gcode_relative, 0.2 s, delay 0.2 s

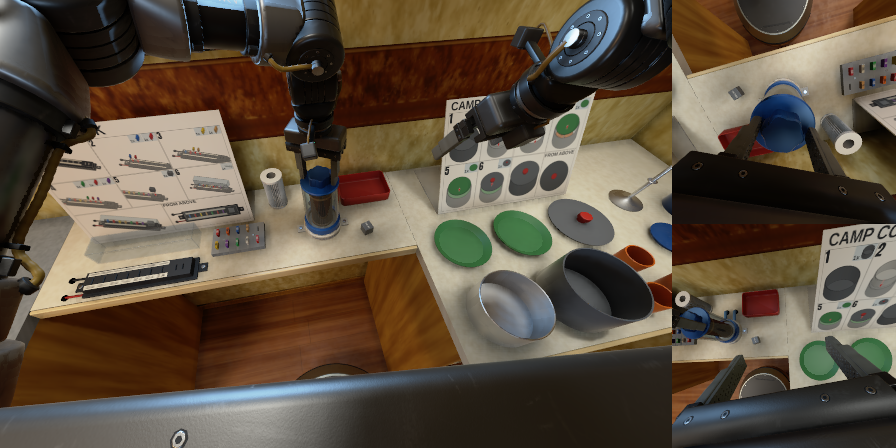R 479 -269 310, 45 12 -88, 26 -97 0, 110. L 545 -1 193, 0 0 -100, 36 93 0, 62. Base. Head -5 54. Camera 123 -6 594, 58 -5 -81, -8 -100 0

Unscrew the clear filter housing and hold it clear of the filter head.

T2 G91 G1 X0.0 Y0.0 Z0.0 A0.0 B0.0 C-24.2 S62.0
